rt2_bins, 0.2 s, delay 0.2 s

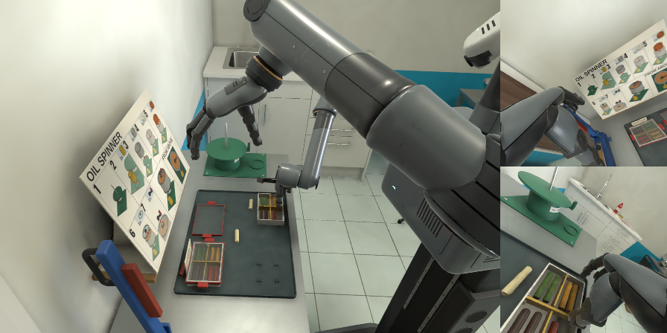R 290 -439 49, 0 -3 -100, -35 -94 3, 40, tips 16 7 124, 27 84 125, 6 43 75, -13 40 67. L 534 -76 538, 0 0 -100, -100 0 0, 96, tips 17 13 122, 29 -106 123, 6 -107 125, -18 -107 121. Camera 592 439 859, -16 -79 -59, -98 18 3

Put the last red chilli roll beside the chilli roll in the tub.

0 144 137 133 131 127 154 147 128 128 128 128 128 128 128 128 128 128 128 128 128 128 128 128 128 128 0 128 128 128 128 128 128 128 128 128 128 128 128
